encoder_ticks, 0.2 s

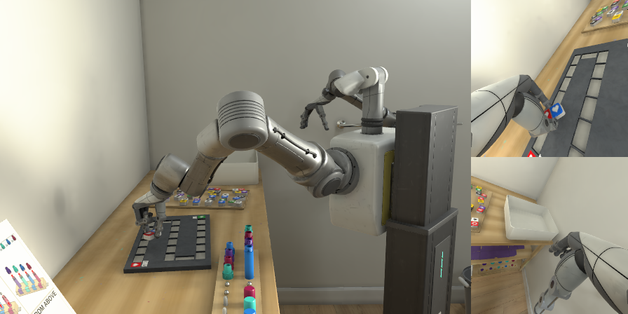R joints 42 82 -2 122 81 -98 44, 547 -423 1061, 0 0 -100, 100 0 0, 104, tips 9 -10 133, 25 112 135, 7 113 135, -11 113 131. L joints 32 123 -60 133 56 -27 67, 467 532 865, 0 0 -100, -99 -15 0, 9, tips 16 -33 134, 16 -70 135, 7 -47 71, -11 -45 62. Torso joints 553. Base. Camera -593 1269 1349, 68 -70 -20, -72 -69 -2
2528,2981,2025,3441,2973,937,2548,104,9,-10,133,25,112,135,7,113,135,-11,113,131,2411,3451,1368,3556,2689,1743,2805,9,16,-33,134,16,-70,135,7,-47,71,-11,-45,62,553,0,0,2048

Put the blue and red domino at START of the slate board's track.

2528,2981,2025,3441,2973,937,2548,104,9,-10,133,25,112,135,7,113,135,-11,113,131,2428,3460,1347,3560,2638,1655,2973,0,17,-48,130,18,-56,132,7,-47,69,-11,-45,61,553,0,0,2048
